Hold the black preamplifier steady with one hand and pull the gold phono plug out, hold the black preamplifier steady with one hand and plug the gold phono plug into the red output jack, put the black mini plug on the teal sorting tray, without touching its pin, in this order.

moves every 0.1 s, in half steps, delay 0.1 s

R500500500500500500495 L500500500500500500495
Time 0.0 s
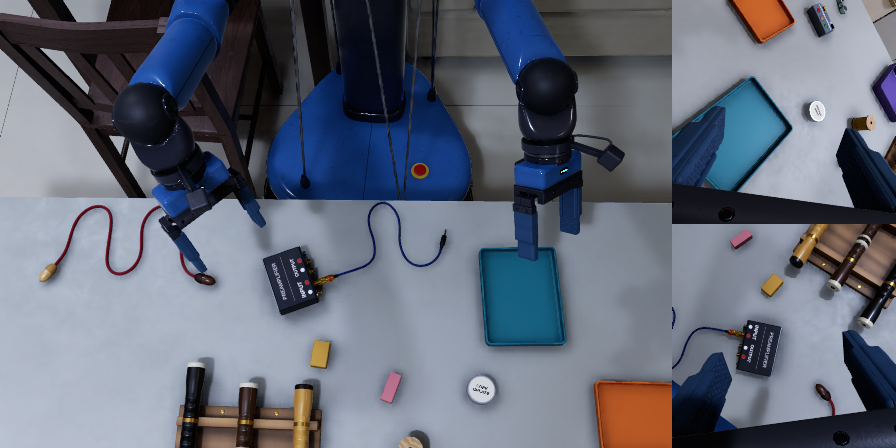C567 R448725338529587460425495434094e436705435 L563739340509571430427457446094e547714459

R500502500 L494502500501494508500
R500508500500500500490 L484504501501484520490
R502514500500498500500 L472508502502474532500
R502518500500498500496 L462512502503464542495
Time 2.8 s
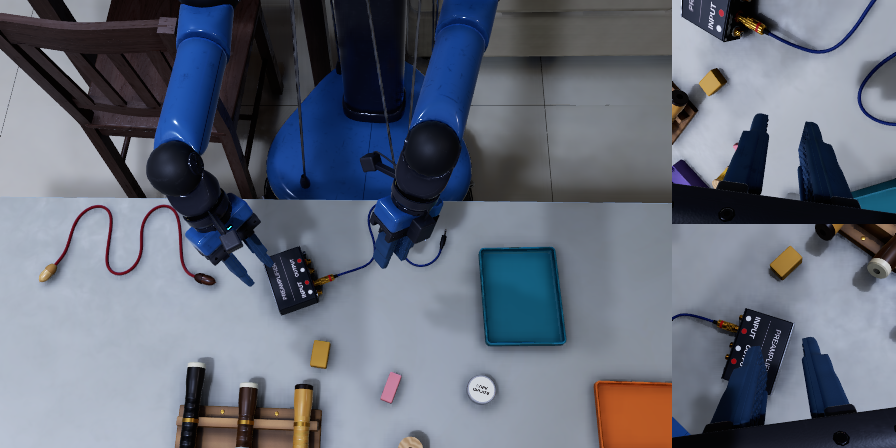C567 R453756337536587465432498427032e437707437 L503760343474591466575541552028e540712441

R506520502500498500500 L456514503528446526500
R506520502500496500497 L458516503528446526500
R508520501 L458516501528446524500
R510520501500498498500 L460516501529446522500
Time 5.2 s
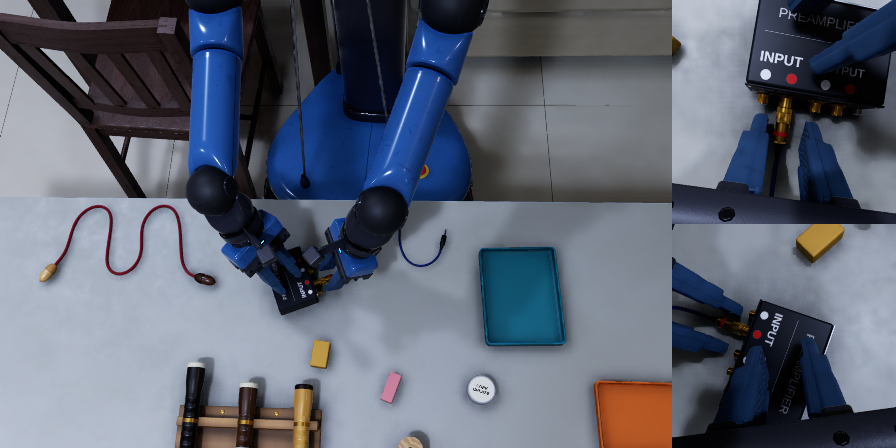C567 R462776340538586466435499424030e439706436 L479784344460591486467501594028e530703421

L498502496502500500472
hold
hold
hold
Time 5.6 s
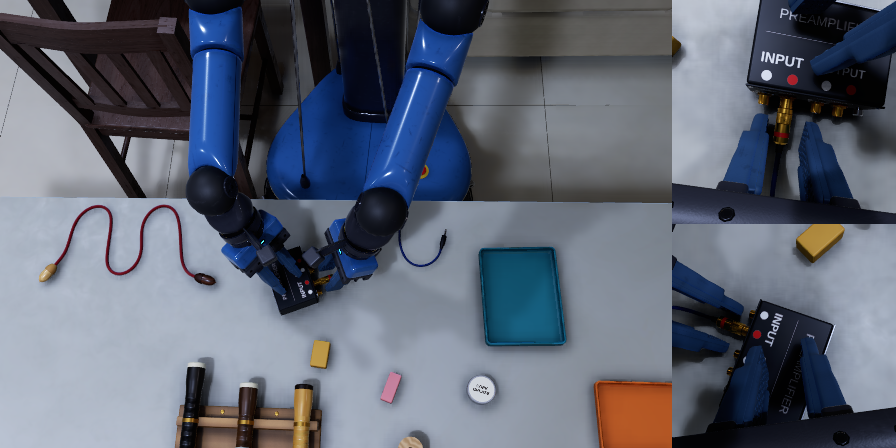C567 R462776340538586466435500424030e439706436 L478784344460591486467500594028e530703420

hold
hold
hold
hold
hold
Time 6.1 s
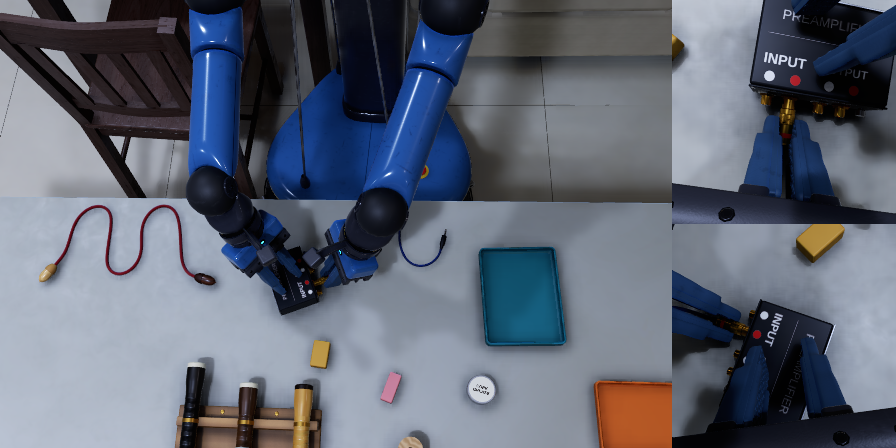C567 R462776340538586467435500424030e439706436 L479784343460591486467500594011e530703420

hold
R500530502 L504502500
R500536502 L508500501
L514498503
R498538502 L522498507
L533500510
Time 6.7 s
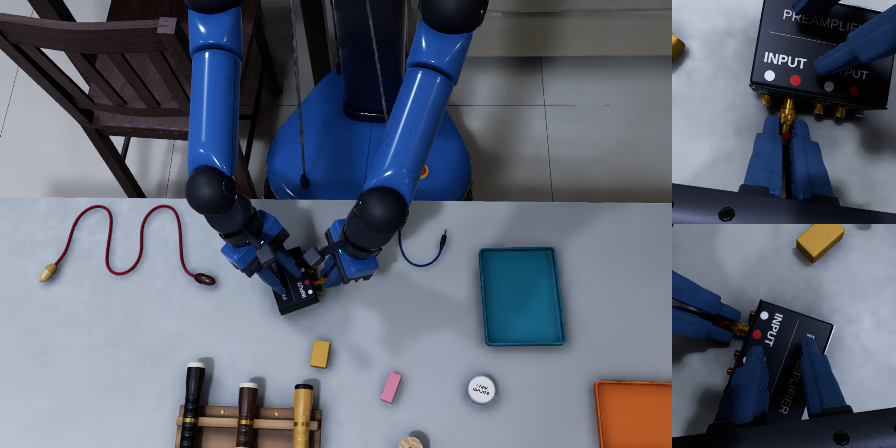C567 R462776340539586467435500424030e439706436 L479784343460591485467501594011e531704422

L539502514
L527504518
L509506519
L494506526
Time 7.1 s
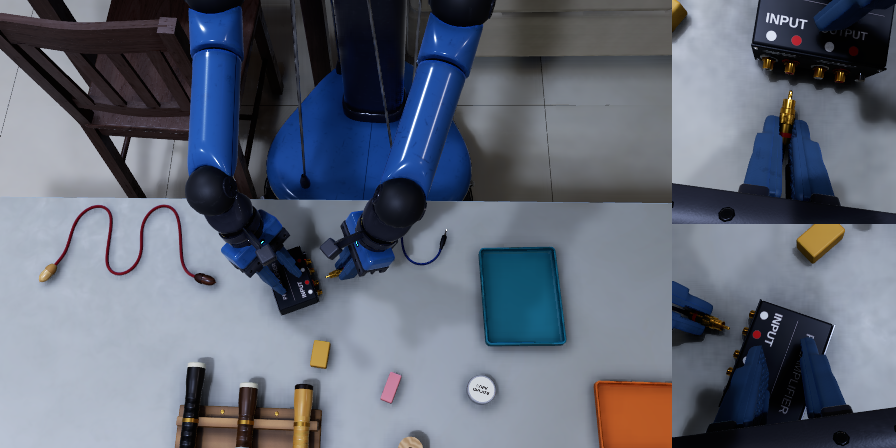C567 R462776340539586466435499424029e439706435 L486783347460591486467500594011e534706426

L482506533
L478504527
L477504513
L482504501
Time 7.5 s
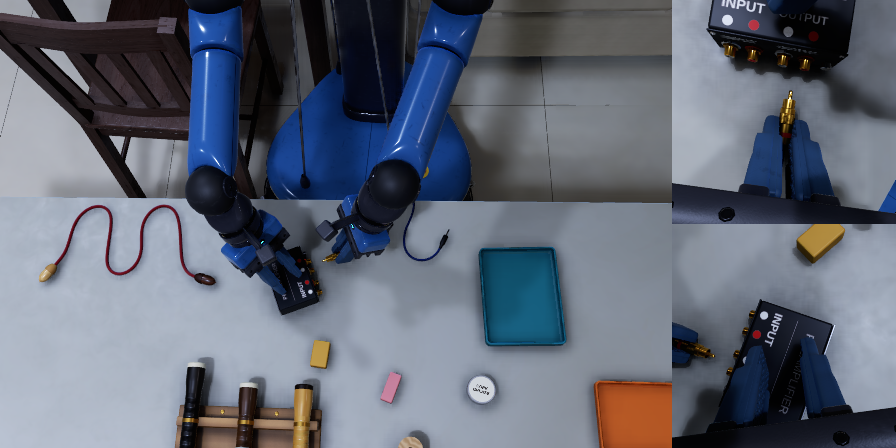C567 R462776340539586466435499424029e439706435 L482784355460591486467501594011e535709434

L488504493
L493504490
hold
hold
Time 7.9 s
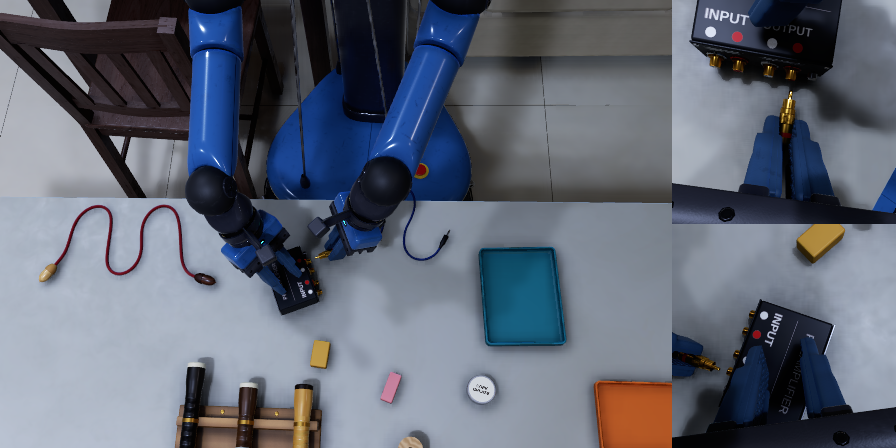C567 R462776340539586466435500424029e439706436 L480784355460591486467500594011e534709433

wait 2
L499506492
L497508488
hold
L499506492
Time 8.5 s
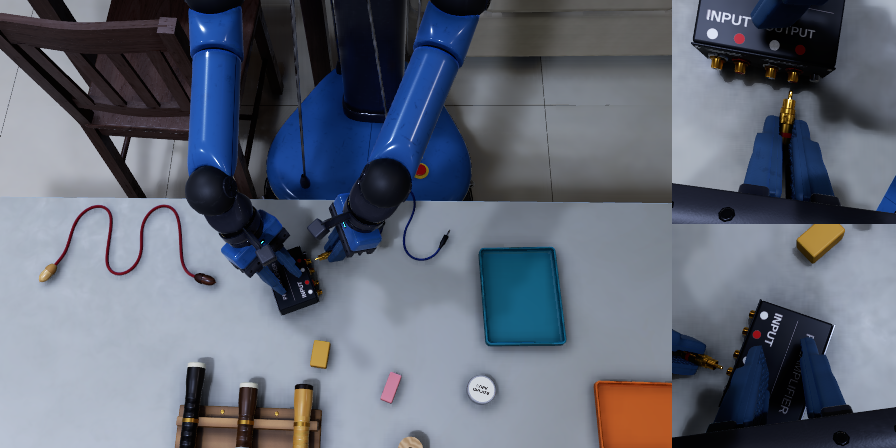C567 R462776340539586466435499424029e439706436 L480784355460591486467500594011e534709432

hold
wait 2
L491504491
L483504489
L481504487
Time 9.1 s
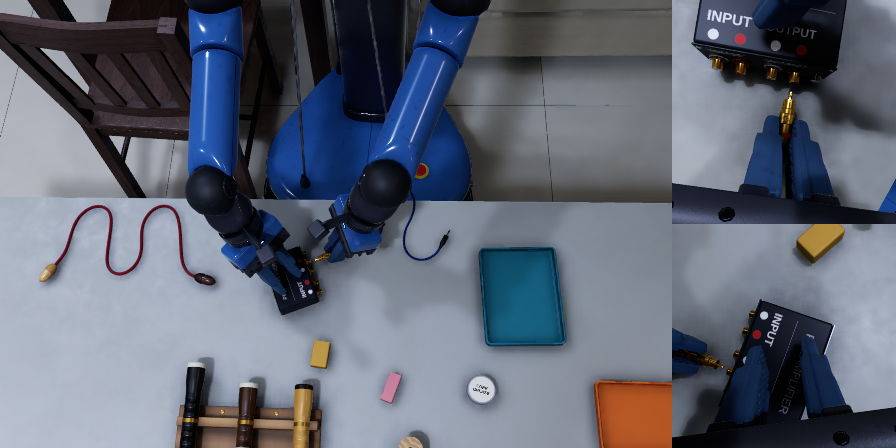C567 R462776340539586466435499424029e439706436 L480784354460591486467500594011e533708432

L483504489
L477504485
L469506484498500504500
L465508480
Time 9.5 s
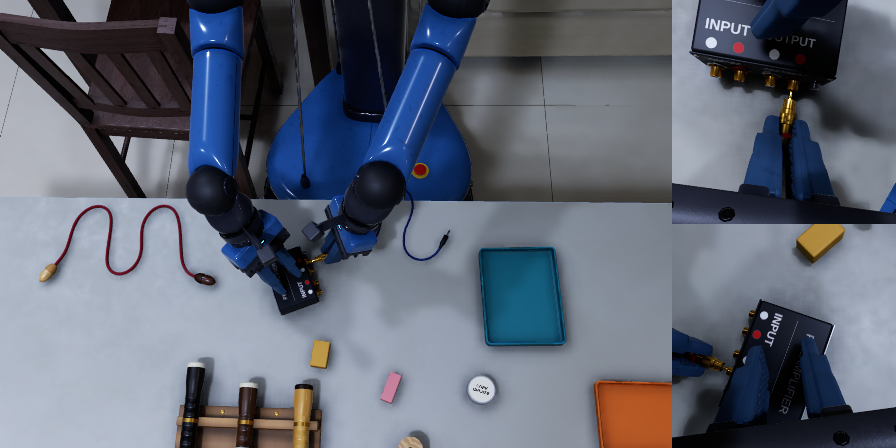C567 R462776340538586466435499424029e439706435 L479784354462591487467500594011e532708430

L461506478498502506500
L469504480
L469500482
R509538509504500500503
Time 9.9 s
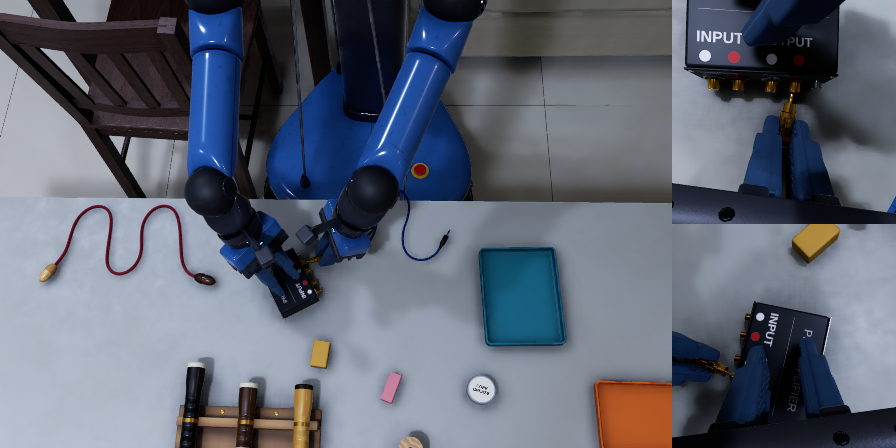C567 R461776339537586466435498424028e439706435 L476786353461591487468500595011e530707428

L479500483
L489496487
L499492490498500502500
L501492492
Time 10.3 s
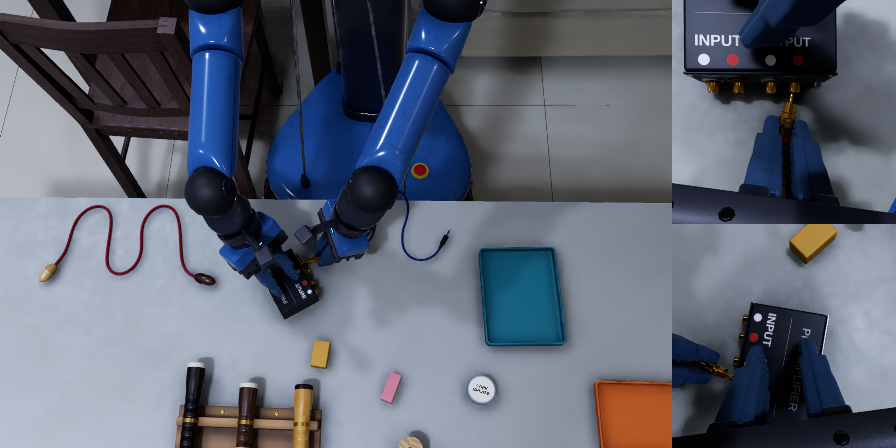C567 R461776338537586466434498425029e439706435 L475785353461591487468500595011e531707429

R507538512504500500500
L499500492
hold
hold
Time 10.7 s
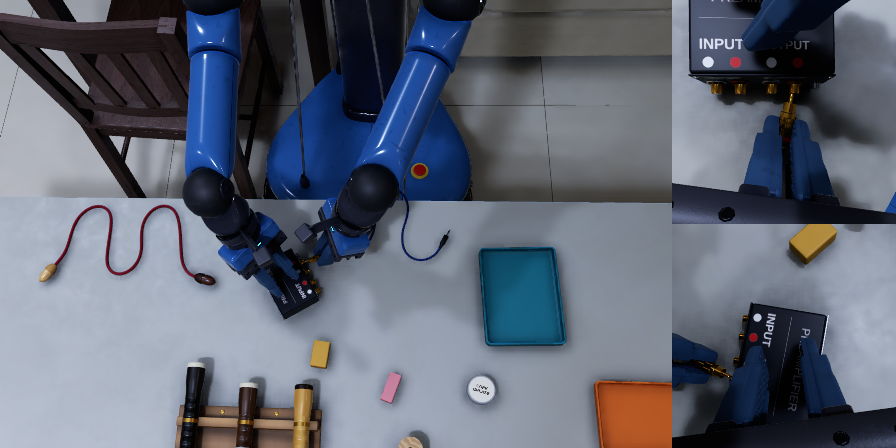C567 R461776338538586465434499425030e439706435 L475784353460591486468500595011e531707429

hold
hold
hold
L504502498
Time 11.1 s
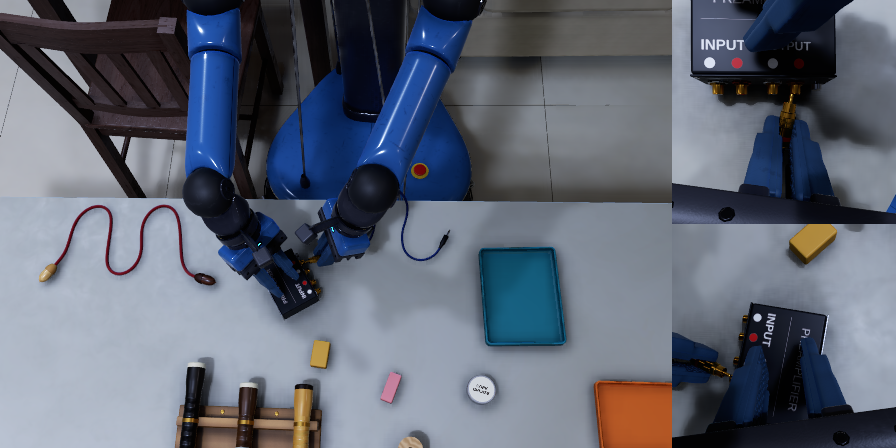C567 R461776338538586466434499425030e439706435 L475784353460591486468500595011e531707430

hold
hold
hold
L502504502505488492500
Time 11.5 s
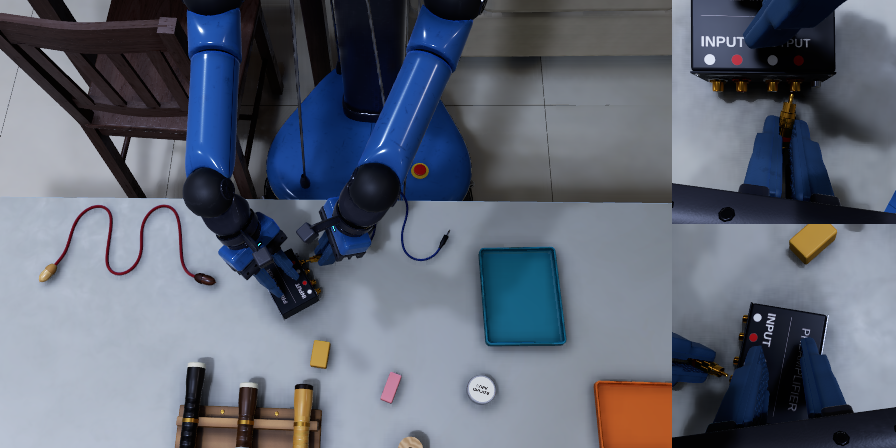C567 R461776338538586466434499425030e439706435 L476784353460591486468500595011e532708430

L504504508509478483500
L505504510509476479500
L503504508507478482500
L496502500505488490500
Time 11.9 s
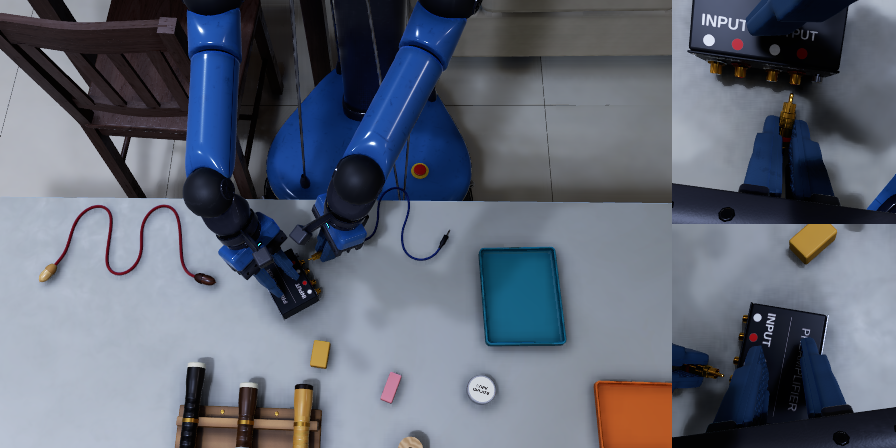C567 R461776338538586466434499425030e439706435 L477784356473595486454500589011e530708431

L494502492
L496504492
L498504494
hold
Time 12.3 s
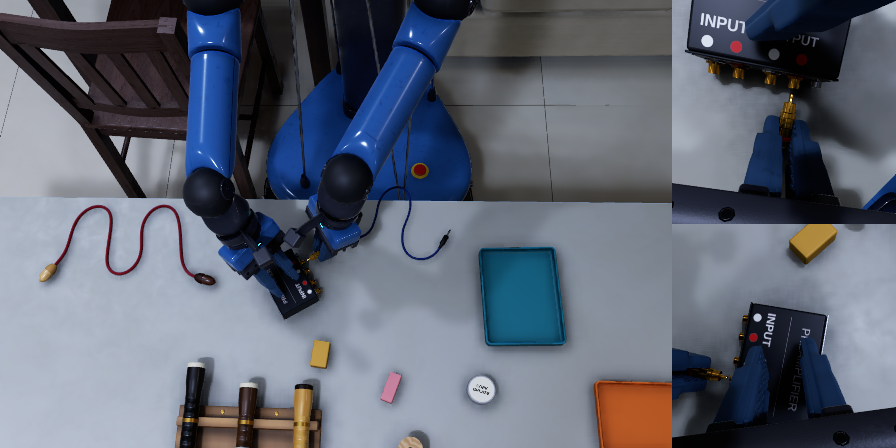C567 R461776338538586466434499425030e439706435 L476784356476596486451500587011e528707430

hold
L500502494500498502500
L498502494
L496502492
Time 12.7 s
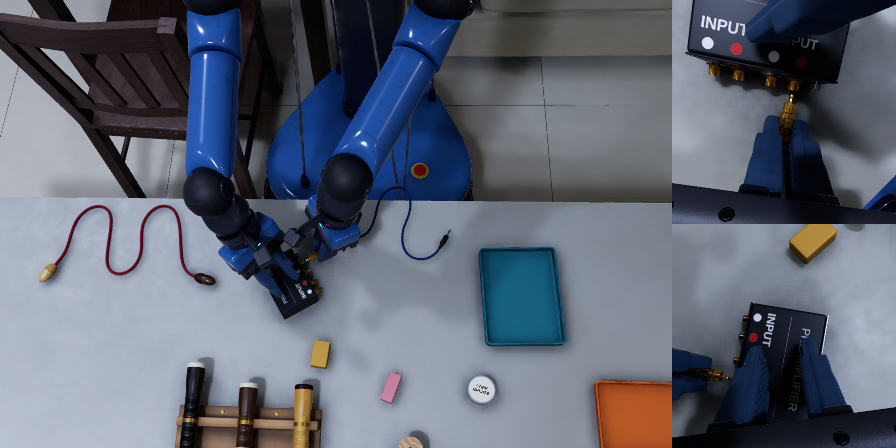C567 R461776338538586466434499425030e439706435 L475784355476596486450500587011e528707430

L491502491500500502500
L489504491
L489504491
L489504489
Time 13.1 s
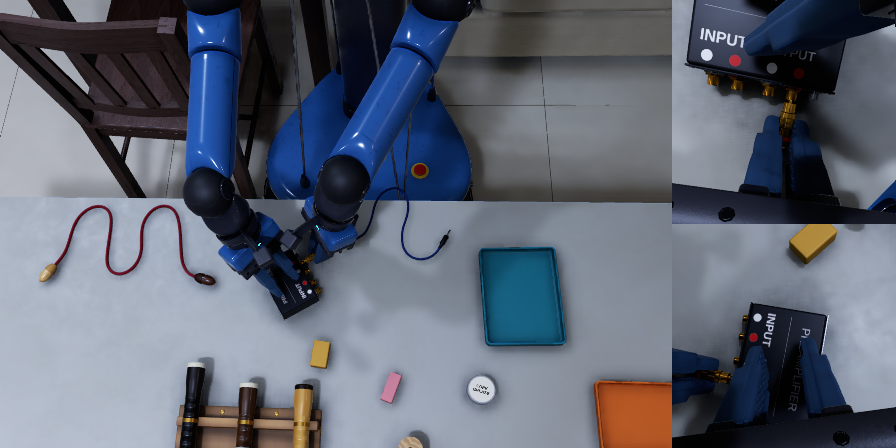C567 R461776338538586466434499425030e439706435 L473784354475596485450500587011e527706429

L485506487500500502500
L483506485
L481506483
L481506483
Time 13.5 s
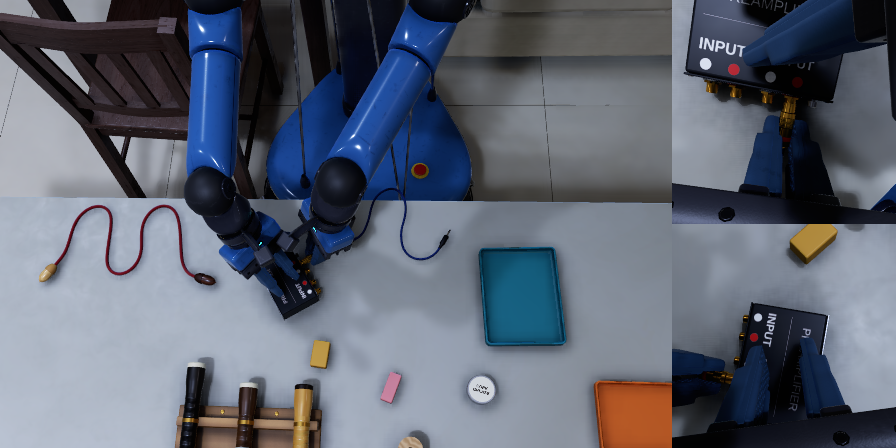C567 R461776339538586465434498425029e439706435 L472784354475596486450500587011e526705427

L485506485
L485506487498500502500
L487506487
L496504492500500500500
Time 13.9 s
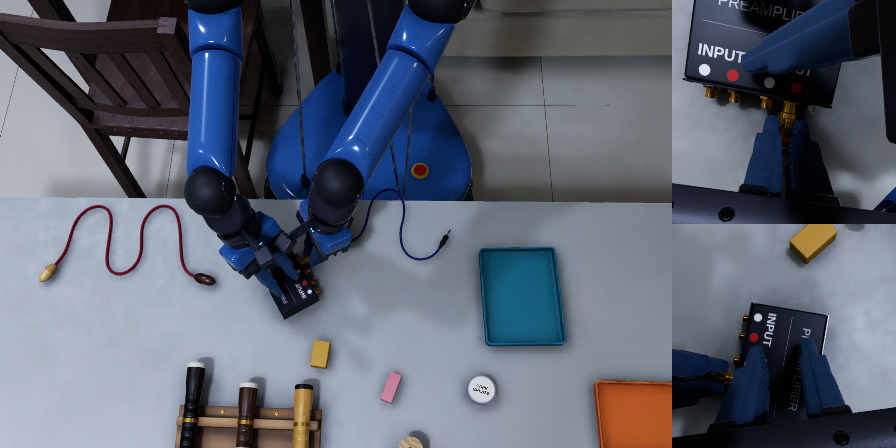C567 R461776339537586465434498425029e439706435 L472784353475596485450500587011e525705426

L504502498
L506502498
hold
L504502498
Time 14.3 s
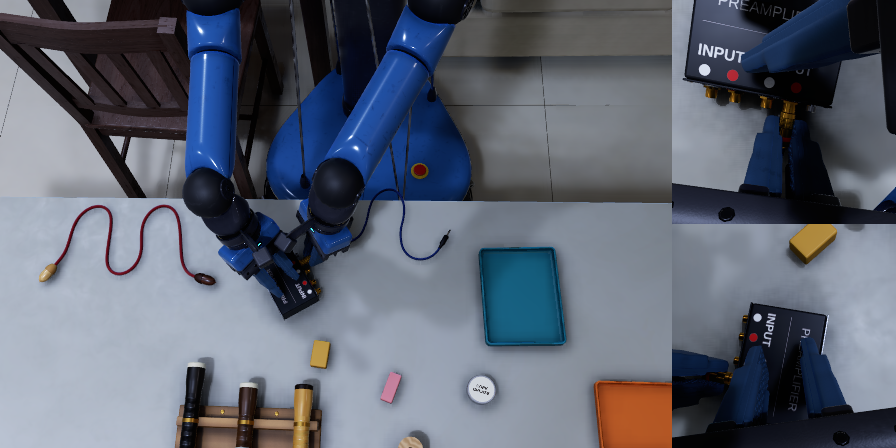C567 R461776338538586466434499425030e439706435 L472784353475596485450500587011e526705427

hold
L504502498502500500516
hold
hold
hold
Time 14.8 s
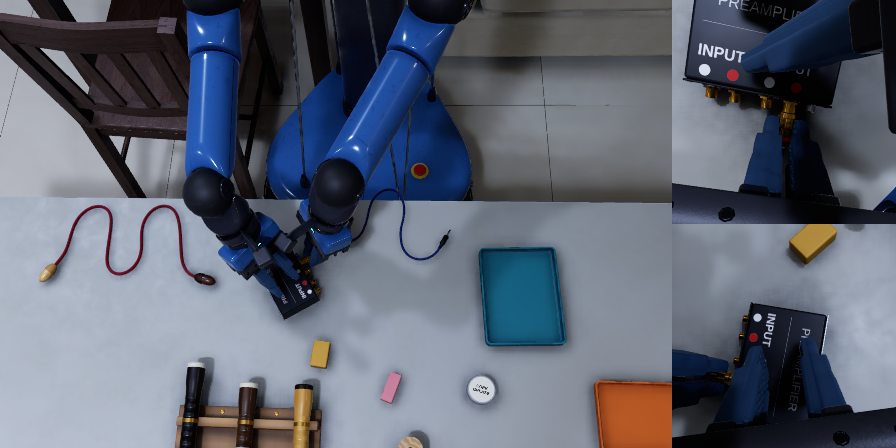C567 R461776338538586466434499425030e439706435 L472784353475596485450500587011e526705427

hold
hold
hold
hold
hold
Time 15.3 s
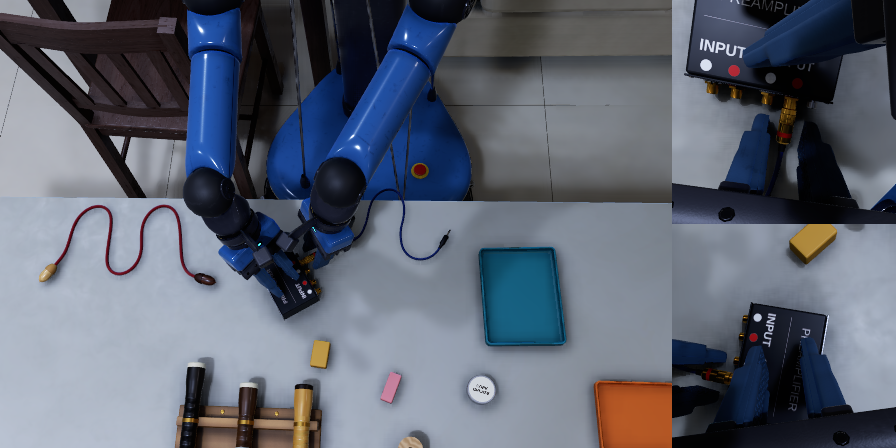C567 R461776338538586466434499425030e439706435 L472784354475596486450500587027e526705427

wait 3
R509520511 L512486497500496500500
R507500512 L530470500498490500500
R503472514500500500500 L559466506498482502500
R495442512496500500500 L581468513496478502500
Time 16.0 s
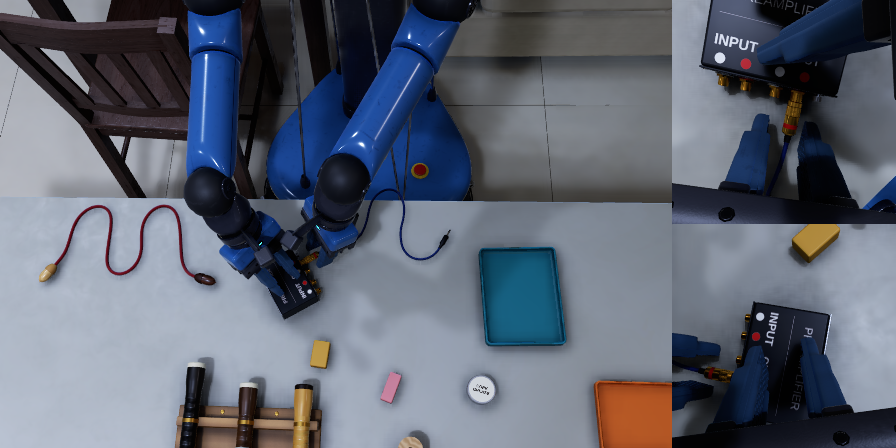C567 R461776339538586467435500424031e439707437 L475781353475596484447500585027e529707431

R483428517496500500500 L593474516496478502500
R475432522496500498500 L595482516496478502500
R471446524 L595490514496476502500
R471458522498500500500 L597494510496476502500
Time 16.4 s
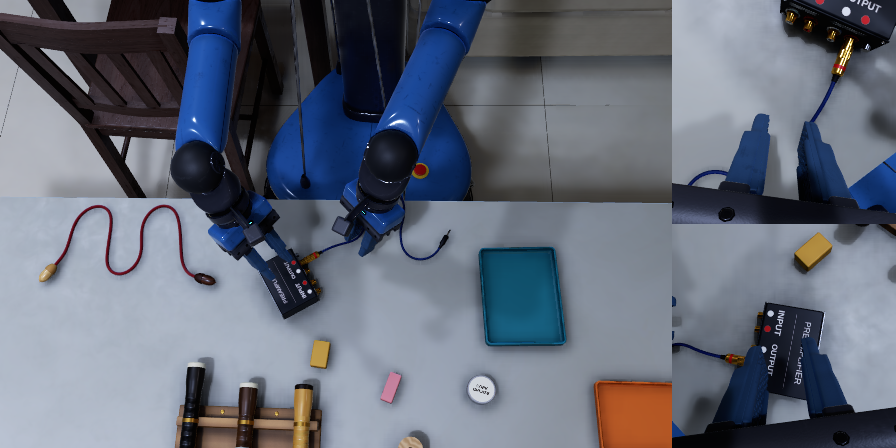C567 R458762343538585464434498425031e438709444 L494775356476595478434501575027e538712443

R473470518498500500500 L597498510496476504500
R481480515 L597500512496478504500
R491490511 L589502512496480502500
L579502509496482502500
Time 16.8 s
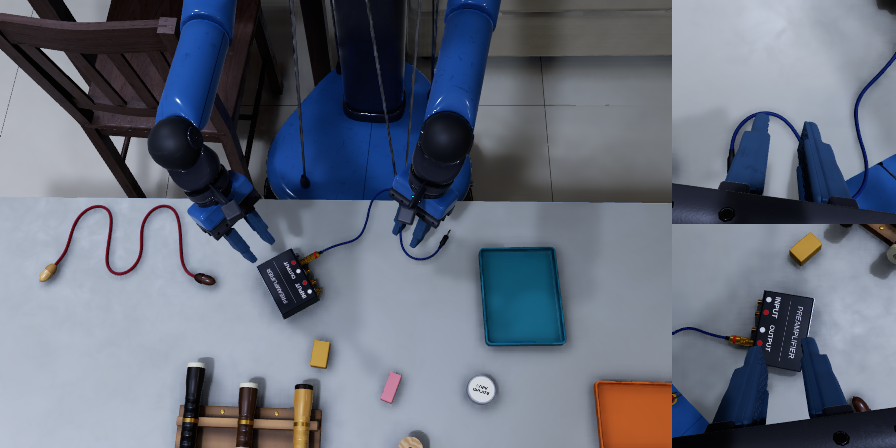C567 R452755347538585463434497425031e437711449 L518774359478593470420500561027e545714456

R500500500 L561504506498486502500
L542506505498490502500
L520506503500494500500
L506502500
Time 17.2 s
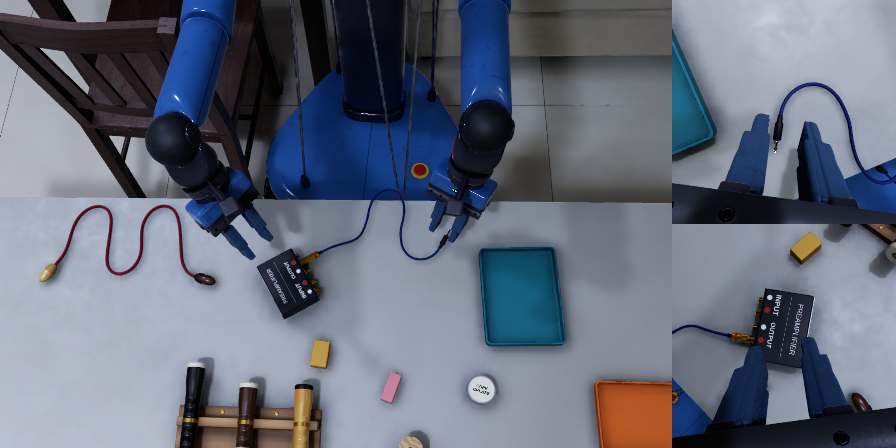C567 R452755348538585463434497425031e437711449 L529774360479592467415500553027e546714459

hold
hold
hold
hold
L500498504
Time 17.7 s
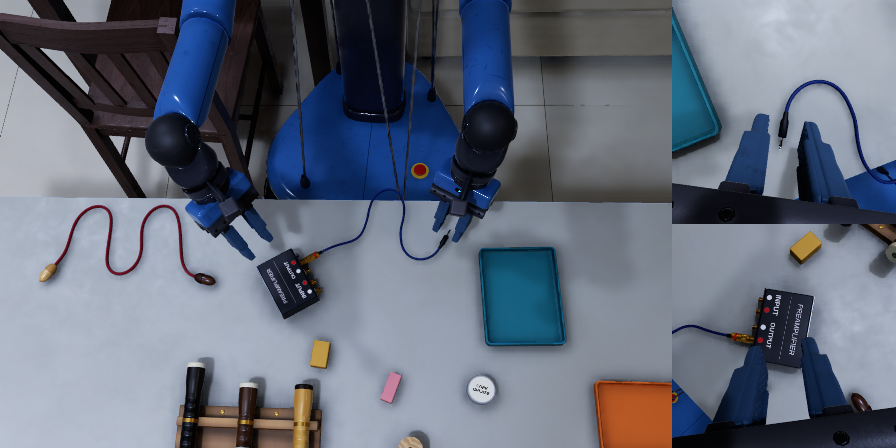C567 R452755348538585463434497425031e437711449 L530775360480592467415500552027e546714459

hold
hold
hold
L496510498
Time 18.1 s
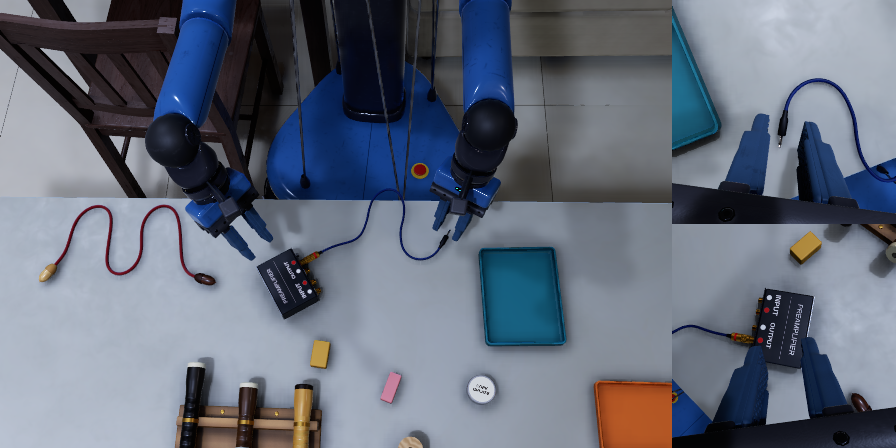C567 R452755347538585463434497425031e437711449 L530774361480592467415500552027e546714460

L494524494
L492538493
L492546493
L496538496
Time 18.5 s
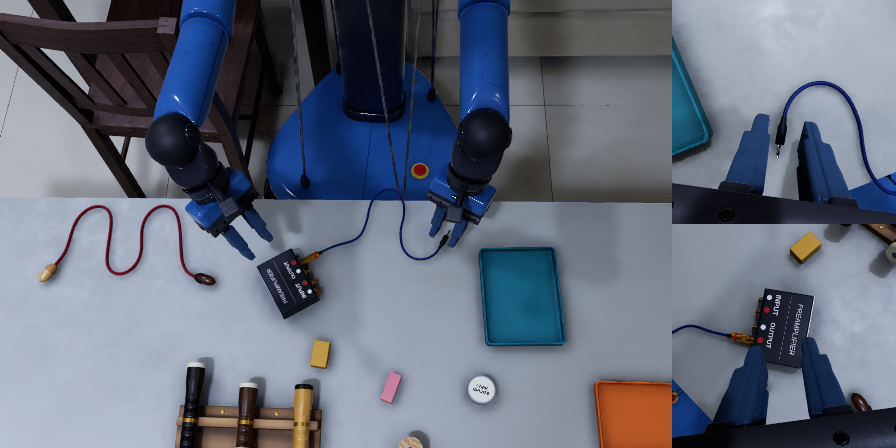C567 R452755348538585463434497425031e437711449 L528781360480592467415500552027e546714458

L498524498
L500512500
hold
hold
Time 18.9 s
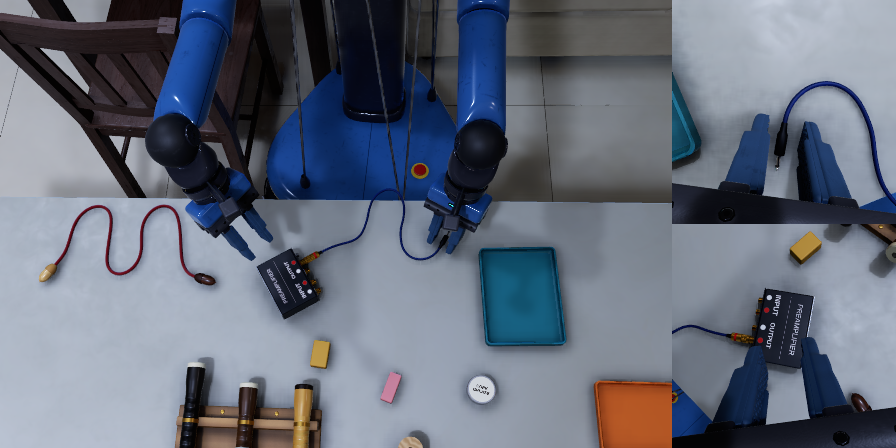C567 R452755347538585463434497425031e437711449 L528785359480592467415500552027e546714456

L500498500500500500473
hold
hold
hold
L500500500
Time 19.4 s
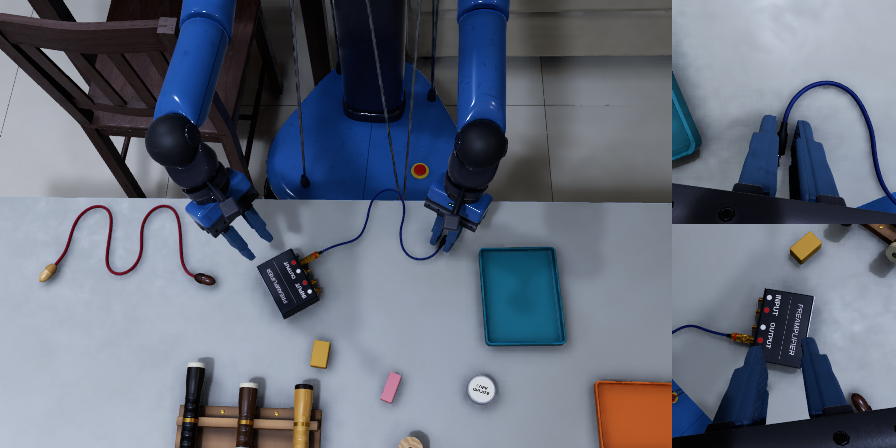C567 R452755347538585463434497425031e437711449 L528785359480592467415500552009e546714456

hold
hold
hold
L506476496498506500500
L517454487498512500500
